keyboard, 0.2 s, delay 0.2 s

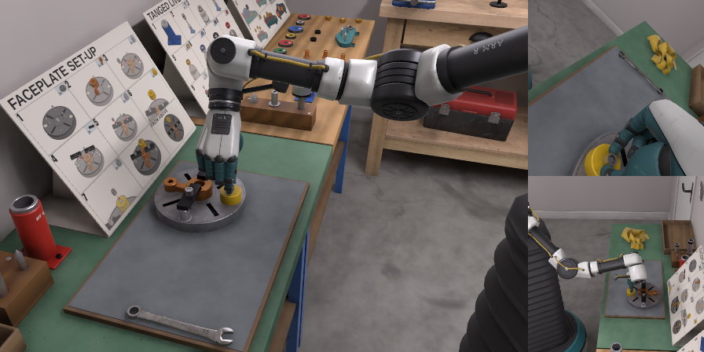R -65 556 749, 1 100 0, -12 0 -99, 5, tips 15 33 124, 16 61 125, 6 44 74, -10 41 66, -22 39 60. Base. Camera 633, 0 58 81, 100 0 0

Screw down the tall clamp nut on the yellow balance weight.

> w1 e12 x3 thumb 0 -2 0 index 1 -1 0
